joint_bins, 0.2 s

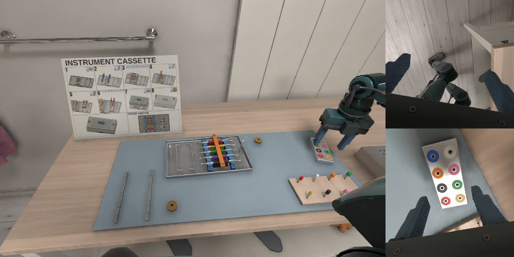R joints 58 94 -70 86 -87 78 28, 341 -598 889, 0 0 -100, -59 -81 0, 62. L joints 114 101 -102 127 -87 102 -101, 287 423 982, 0 1 -100, 79 -62 0, 110. Torso joints 374. Base. Camera 109 -30 1311, 71 -27 -65, -35 -94 0

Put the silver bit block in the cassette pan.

121 125 122 125 128 115 128 144 128 128 128 128 128 128 128 255 128 128 128 128
